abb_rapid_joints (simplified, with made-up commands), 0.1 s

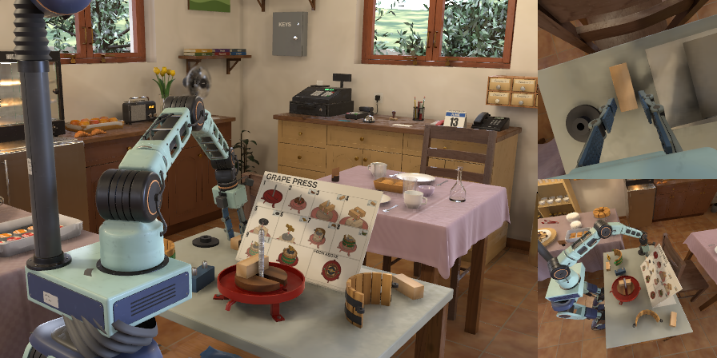R joints -26 64 -3 62 -5 42 29, 685 258 46, 24 -1 -97, -2 -100 0, 50. Torso joints 328. Base. Camera -727 -914 674, 78 58 -23, 60 -80 1
MoveAbsJ [-25.5,63.5,-3.3,61.9,-4.7,42.1,28.8], v10, fine, tool0;
g_MoveTo 50.2;
Set_torso [327.8];
Set_base [0.0,0.0,0.0];

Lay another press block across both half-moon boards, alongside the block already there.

g_MoveTo 22.2;
Set_base [-0.2,0.2,0.0];
